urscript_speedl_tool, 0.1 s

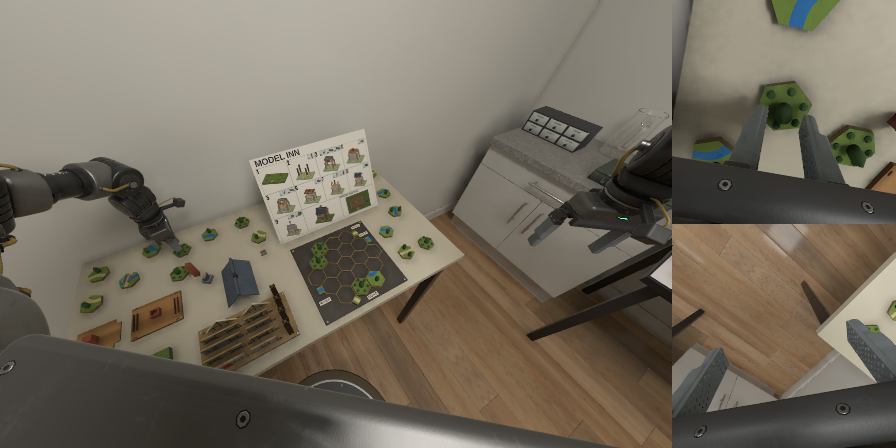R 484 388 272, 0 100 0, -99 0 15, 110. L -539 623 432, 0 100 0, 63 0 -78, 30. Base. Head 9 50. Camera 667, 0 77 64, 100 0 0

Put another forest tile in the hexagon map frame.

speedl(in_tool([0.000, 0.000, 0.000, 0.00, 0.00, 0.00]), a=5) # right
rq_move(0) # right
speedl(in_tool([0.000, 0.000, 0.016, 0.00, 0.00, 0.00]), a=5) # left
rq_move(254) # left
set_base([0.000, 0.000, 0.00])
set_head([0.00, 0.00])
